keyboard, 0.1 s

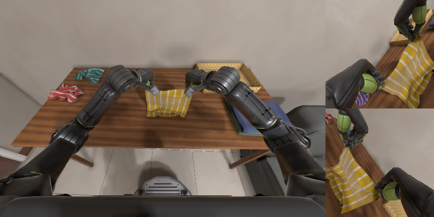R 125 384 421, 0 96 29, -40 -27 88, 0, tips 14 42 124, 21 48 125, 3 50 126, -13 46 122, -28 49 109. L -64 382 426, 2 96 29, -41 27 -87, 0, tips 15 -37 125, 20 -51 126, 3 -50 126, -13 -47 122, -28 -49 109. Base. Head 0 52. Camera 1352, 0 79 62, 100 0 0

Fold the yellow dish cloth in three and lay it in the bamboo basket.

R> a1 r11 s8 k2 q1 L> a2 r11 s10 k1 e2
